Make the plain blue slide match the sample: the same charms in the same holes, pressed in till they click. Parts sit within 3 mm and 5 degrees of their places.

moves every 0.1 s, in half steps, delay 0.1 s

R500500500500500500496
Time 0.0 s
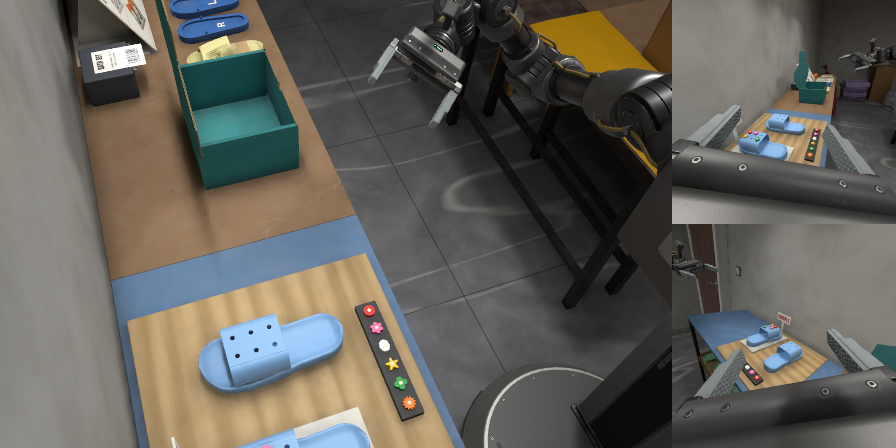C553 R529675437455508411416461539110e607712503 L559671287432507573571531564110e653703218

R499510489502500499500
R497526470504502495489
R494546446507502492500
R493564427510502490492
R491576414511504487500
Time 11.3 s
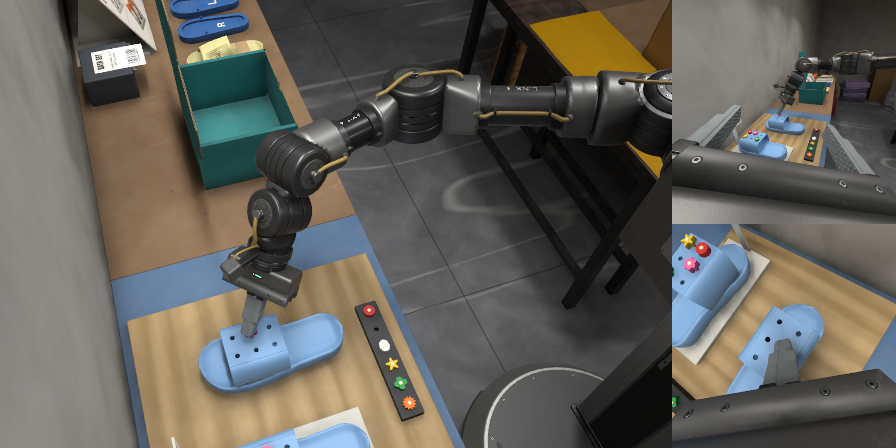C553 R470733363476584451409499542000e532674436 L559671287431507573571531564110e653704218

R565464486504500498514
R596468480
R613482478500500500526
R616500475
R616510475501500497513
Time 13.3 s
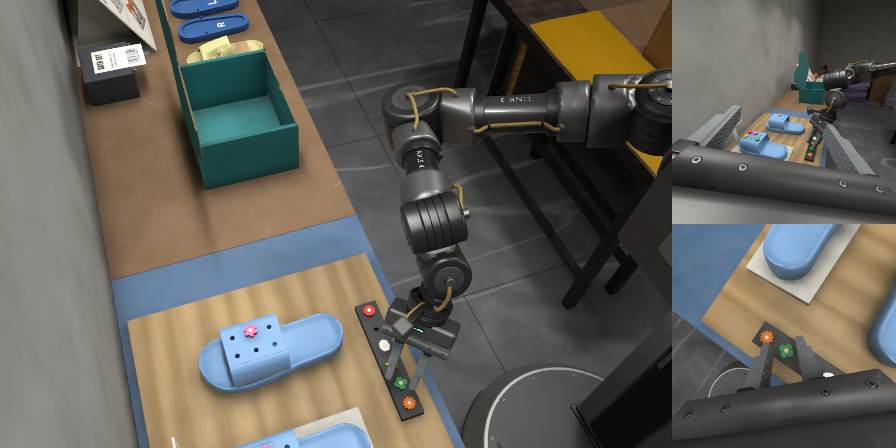C553 R532746349478586453409500542031e536688442 L559671287432507573571531564110e653703218

R500512500
R501522502
R501526502
R501524502
R500516500
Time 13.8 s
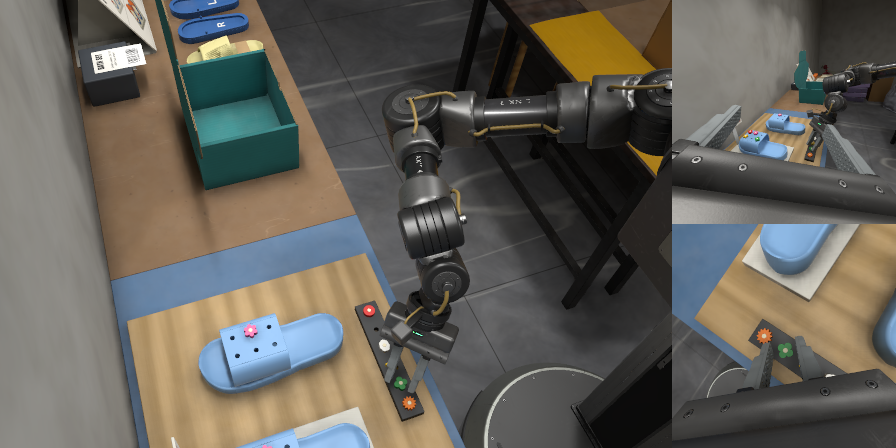C553 R532750350478586453409500542031e537690442 L559671287432507573571531564110e653703218

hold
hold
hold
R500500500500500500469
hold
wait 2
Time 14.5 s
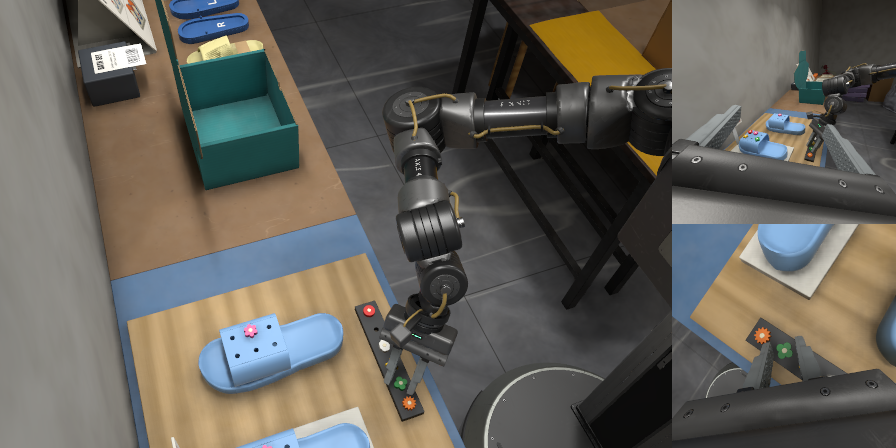C553 R532751350478586453409500542024e537692442 L559671287432507573571531564110e653703218

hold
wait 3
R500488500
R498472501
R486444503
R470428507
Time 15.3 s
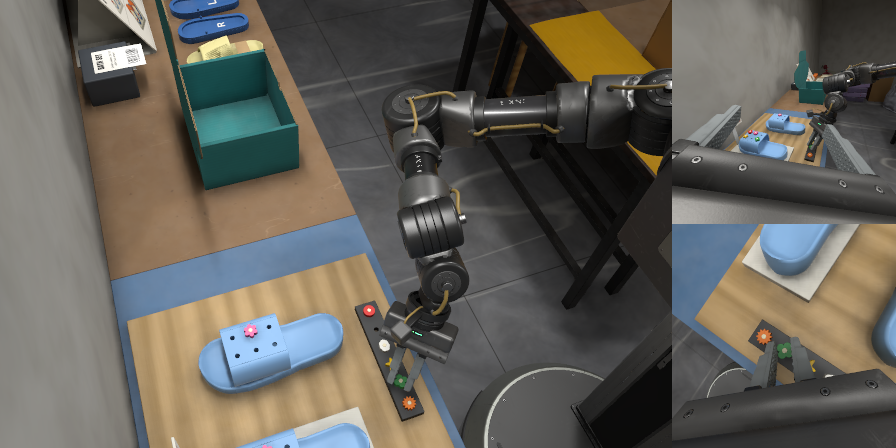C553 R532748350478586453409500542019e537690442 L558671287432507573571531564110e653703218

R438422515
R415432523
R397440528
R391448529
R387462531
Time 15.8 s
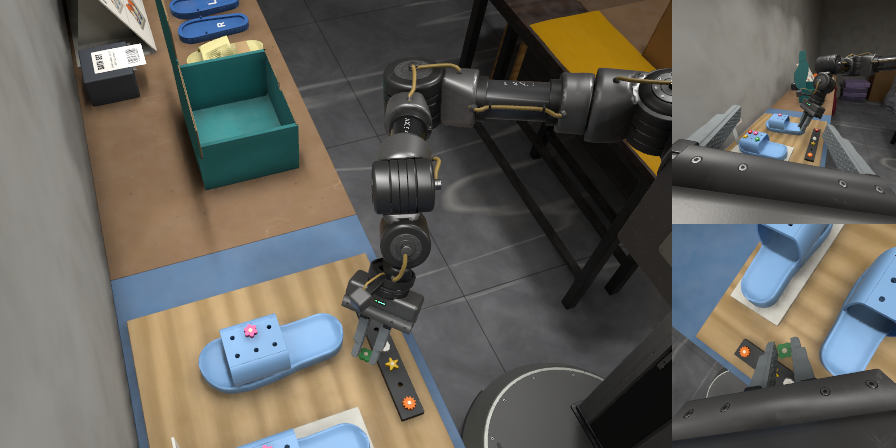C553 R514731354479586453409500542019e535678446 L559671287431507573571531564110e653703218

R384476530
R384496530
R394510527
R418518521
R445516516
